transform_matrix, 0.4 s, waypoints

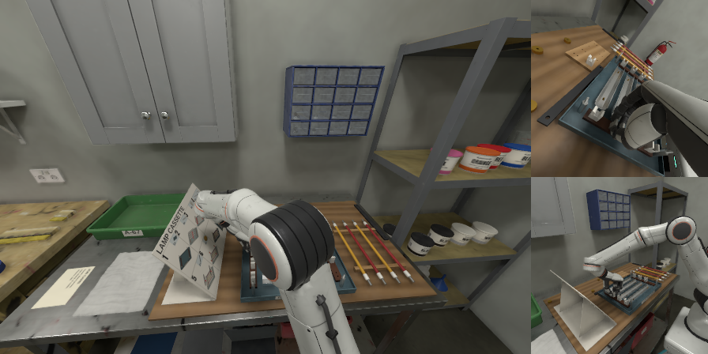R 558 160 63, 0 -3 -100, -3 -100 3, 9, tips 21 51 176, 34 81 178, 8 82 178, -15 61 79, -31 60 72. Base. Head -5 28. Camera 33 150 680, 88 -7 -46, -8 -100 0
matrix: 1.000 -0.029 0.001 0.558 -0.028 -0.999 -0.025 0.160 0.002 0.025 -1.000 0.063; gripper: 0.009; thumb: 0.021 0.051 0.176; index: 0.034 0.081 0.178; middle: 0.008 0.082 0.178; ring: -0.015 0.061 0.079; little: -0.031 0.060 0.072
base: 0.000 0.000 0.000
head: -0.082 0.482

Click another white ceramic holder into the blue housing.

matrix: 1.000 -0.028 0.001 0.558 -0.028 -0.999 -0.026 0.161 0.001 0.026 -1.000 0.063; gripper: 0.012; thumb: 0.021 0.049 0.176; index: 0.034 0.082 0.178; middle: 0.008 0.083 0.178; ring: -0.015 0.062 0.079
